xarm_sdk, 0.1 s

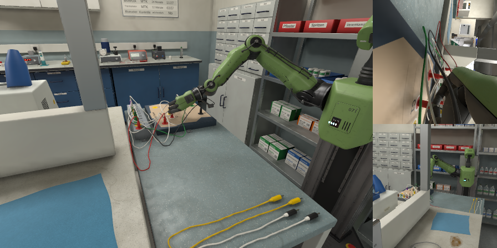R 645 -474 61, 51 -68 -53, 82 57 4, 0, tips 16 37 107, 19 53 109, 6 45 63, -10 43 56. Base. Camera 960 307 411, -41 -79 -45, -89 46 1
arm.set_servo_cartesian([645.3, -474.2, 60.5, 175.3, 58.2, 121.0])
arm.set_gripper_position(0)
arm.move_thumb(15.9, 37.2, 106.7)
arm.move_index(18.8, 53.3, 108.6)
arm.move_middle(6.3, 45.0, 63.0)
arm.move_ring(-9.9, 42.7, 56.1)
base.move(0.0, 0.0, 0.0)

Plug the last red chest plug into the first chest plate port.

arm.set_servo_cartesian([643.9, -473.0, 60.7, 176.3, 57.9, 122.5])
arm.set_gripper_position(12)
arm.move_thumb(17.4, 33.8, 106.2)
arm.move_index(18.3, 59.8, 107.6)
arm.move_middle(6.3, 44.6, 69.1)
arm.move_ring(-9.9, 41.6, 63.8)
base.move(0.2, 0.0, 0.0)
